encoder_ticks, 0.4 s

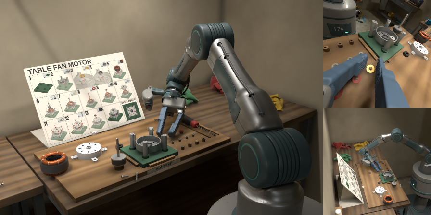R joints 17 54 74 29 100 22, 551 -37 43, -49 65 -58, 76 65 9, 25. Torso joints 52. Base. Camera -441 611 579, 78 -51 -35, -56 -83 -2
2243,2658,2893,2378,3182,2295,25,52,0,0,2048

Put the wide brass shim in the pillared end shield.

2245,2665,2896,2380,3172,2293,25,52,0,0,2048
